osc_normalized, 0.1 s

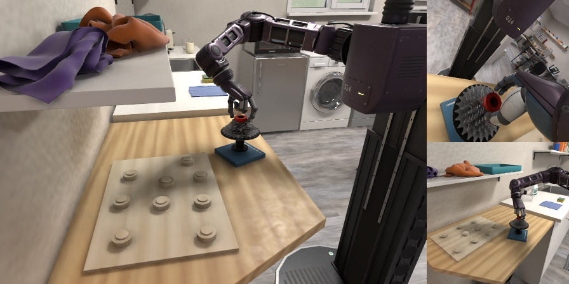R 421 -99 1020, -2 2 -100, -81 59 3, 47, tips 13 10 104, 20 69 106, 5 69 105, -8 34 55, -17 33 50. Base. Camera 643 705 1335, -15 -89 -44, -99 17 0

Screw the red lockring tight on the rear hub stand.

[0.003, 0.001, -0.001, 0.000, 0.000, 0.000, -0.07, 0.000, 0.028, 0.000, 0.000, -0.024, 0.000, -0.005, -0.017, 0.000, 0.000, 0.000, 0.000, 0.000, 0.000, 0.000, 0.000, 0.000, 0.000]
